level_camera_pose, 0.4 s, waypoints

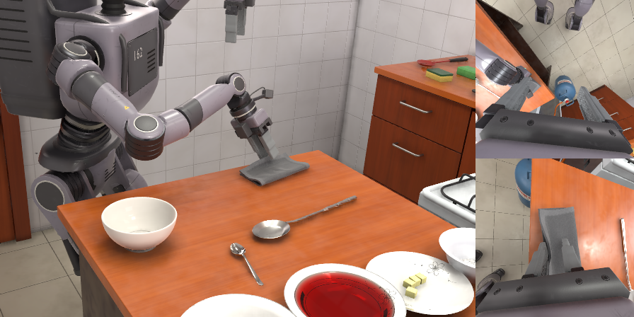R 112 607 1420, 52 85 -2, 63 -40 -66, 30. L 11 328 1578, 0 100 0, 22 0 97, 94. Camera 650, 2 40 92, 100 -5 0
R528652605552585498563460434030 L503582644500600500522500597094

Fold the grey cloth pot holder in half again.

R530644609541591492586458470044 L508582665500600500522500597094
